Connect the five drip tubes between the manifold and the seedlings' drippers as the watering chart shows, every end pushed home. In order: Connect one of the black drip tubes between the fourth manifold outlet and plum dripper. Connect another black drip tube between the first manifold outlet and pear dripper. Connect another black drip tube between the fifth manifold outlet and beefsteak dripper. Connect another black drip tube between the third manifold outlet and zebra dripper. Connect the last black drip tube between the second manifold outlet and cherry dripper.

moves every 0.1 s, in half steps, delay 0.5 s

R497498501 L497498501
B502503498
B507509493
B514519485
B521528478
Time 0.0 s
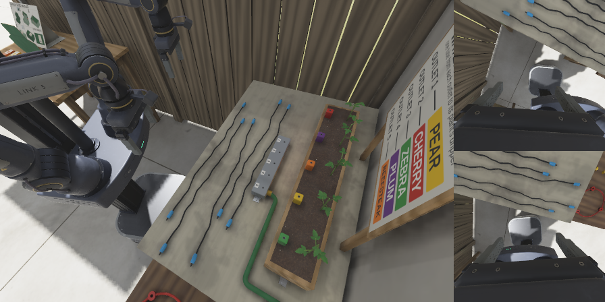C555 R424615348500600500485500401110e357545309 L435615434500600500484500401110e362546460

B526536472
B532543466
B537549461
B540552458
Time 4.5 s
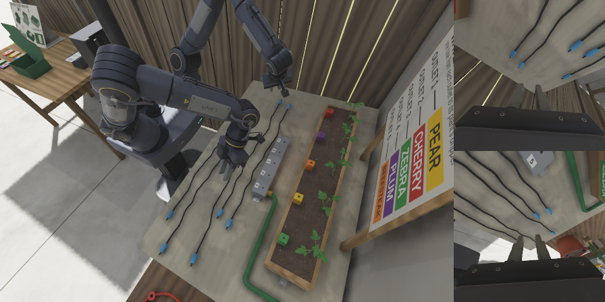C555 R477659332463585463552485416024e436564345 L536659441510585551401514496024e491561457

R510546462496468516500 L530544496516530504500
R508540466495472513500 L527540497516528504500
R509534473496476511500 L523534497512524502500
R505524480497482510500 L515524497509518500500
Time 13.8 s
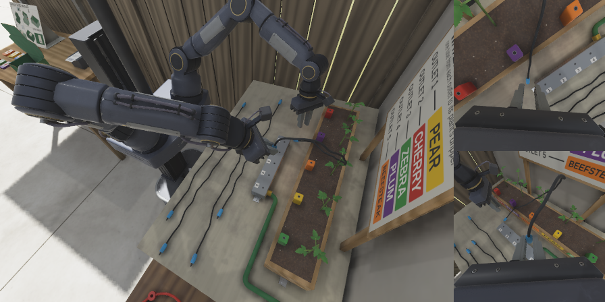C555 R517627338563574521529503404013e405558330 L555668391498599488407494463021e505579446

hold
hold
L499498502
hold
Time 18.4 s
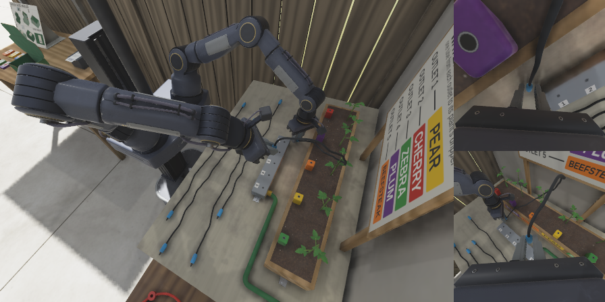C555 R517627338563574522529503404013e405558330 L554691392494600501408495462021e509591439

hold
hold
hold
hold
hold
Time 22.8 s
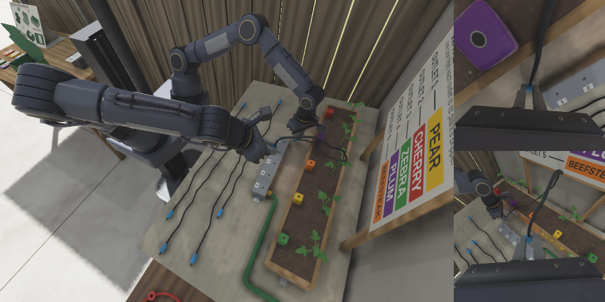C555 R517627338563574522529503404013e405558330 L554687392495600499408495462012e508588440

R501534510499500497500 L508418493462504485500
R500542512 L511422488462504485500
R499552513499500497500 L519430483465504485500
R501558514498500496500 L524438479465504485500
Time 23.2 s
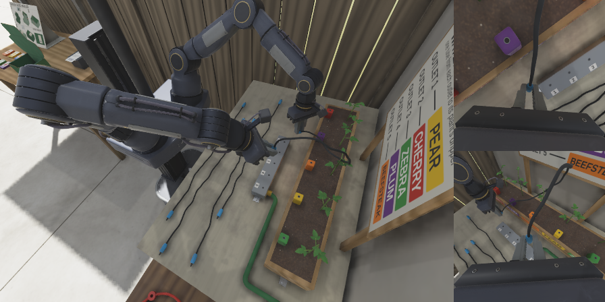C555 R517631339564574521529503404013e406558329 L554672392502598483406496465012e504576451

R500568516498500496500 L526448475467504486500
R501576519499500497500 L529458473468504487500
R501586519500502496500 L532474468472502489500
R503586520 L533490466477502492500
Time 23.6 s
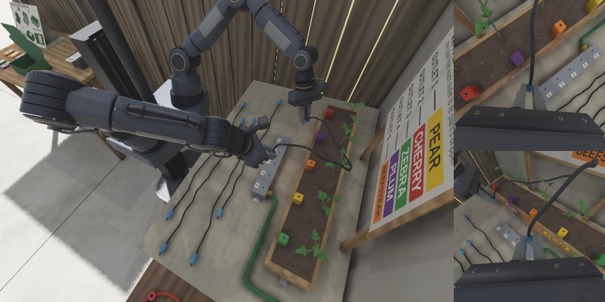C555 R517640341565573521529502404013e409561327 L557656389512590457405497468013e500570465

R501580519499500497500 L529502468483502493500
R500564516 L525506473490500494500
R497544510 L515506481495500497500
R498524508 L507506488
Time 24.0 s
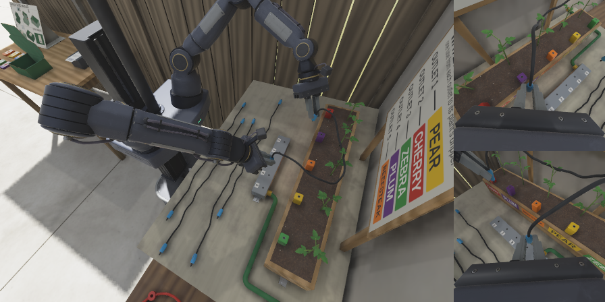C555 R518656345567571520528501404013e416567323 L564647384518577439404499471013e502572472

R498510503
hold
hold
hold
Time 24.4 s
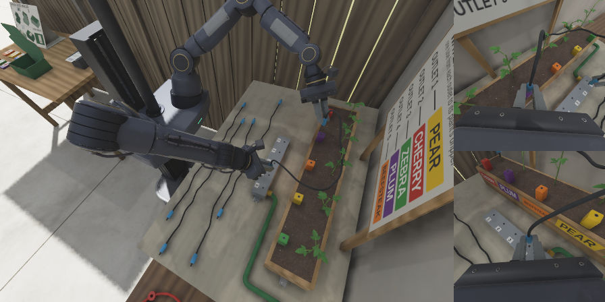C555 R518670348568571520529500404013e424574321 L569648378520571432404500472013e507579471

hold
hold
R500496500
hold
hold
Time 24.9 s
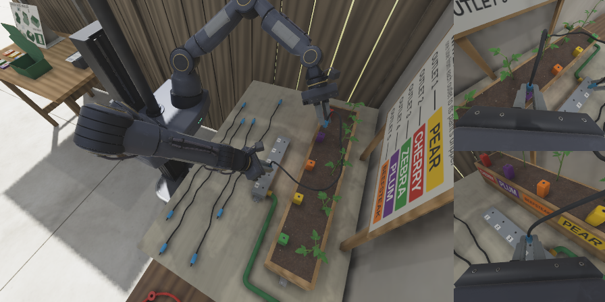C555 R518672348568571520528500404013e425575321 L570649377520571432404500472013e508579471

hold
R496508502 L500506500
R496518502 L500518500
R496528502 L500528500
R497532501 L499532502
R497530501 L497528501
R497524501 L497522501
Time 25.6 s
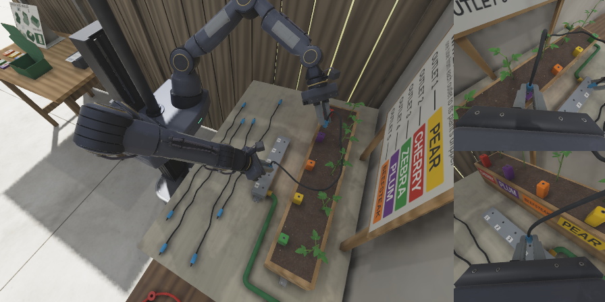C555 R519671348568571520528500404013e425575321 L570649377520571432404500472013e508580471

R497520501 L498516499
R497518501 L499516502
R499516502 L499518502
R499520502 L500522500
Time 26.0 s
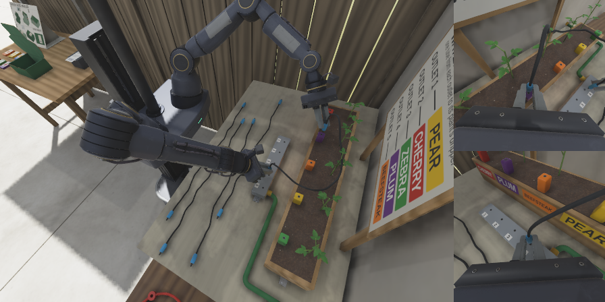C555 R518678349568571520528500404013e428579319 L570655377520571432404500472013e510583470

R499522502 L500524500
R499524502 L500524500
R499520502
R499510502 L500510500
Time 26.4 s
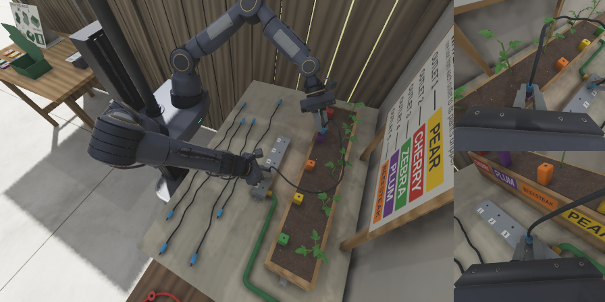C555 R518681349568570520528500404013e429582318 L570658377520570432404500472013e511585471

R499506502 L500506500
R499502502 L500502500
L500500500
hold
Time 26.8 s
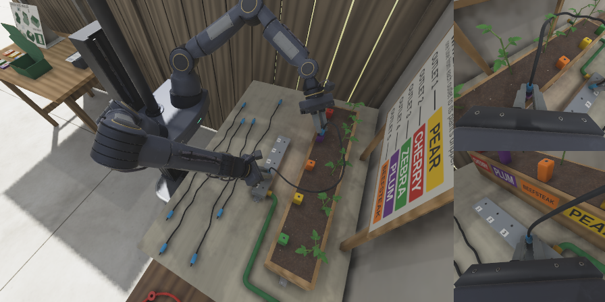C555 R518683349569569520528499404013e430584317 L570661377520570431404501472013e512586471

hold
R499500502500500500512 L500500500500500500512
hold
hold
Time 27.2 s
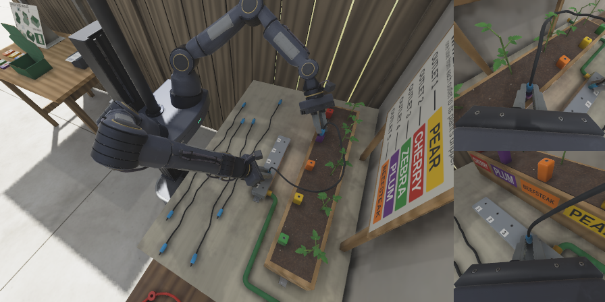C555 R518683349568570520528500404013e430583317 L570661377520570432404500472013e511586470

hold
hold
R497498501
R493496501499500502500 L494494506501500498500
R489490499498500503500 L493486512503500499500
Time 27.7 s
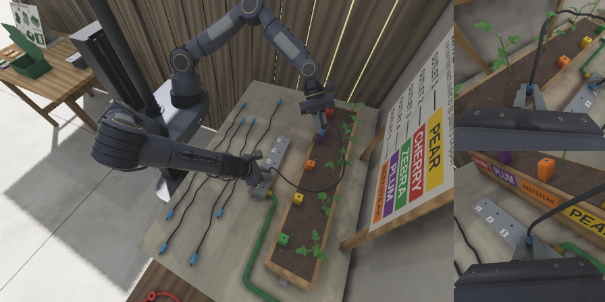C555 R518683349568570520528500404022e430583317 L570661377519570432404500472013e511586470

R481482496497498505500 L491474525505500499500
R473474494494496506500 L487460539508502498500
R465464489492496509500 L482448552513506498500
R459456488490494510500 L481438563514506499500
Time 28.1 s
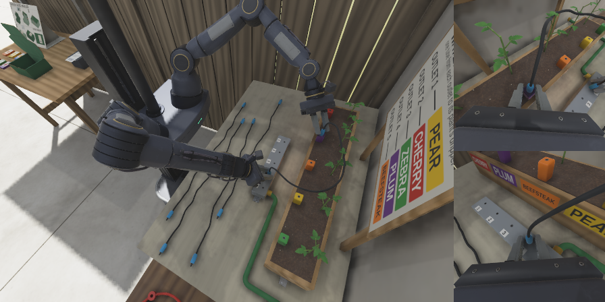C555 R518684349568570520528500404025e430583318 L570661377520571432404500472025e511586470

R454456488488492514500 L476440567519508499500
R452462487486492517500 L472450565522508498500
R454464488484490521500 L467464562527510497500
R456472489482488524500 L466480559531512497500
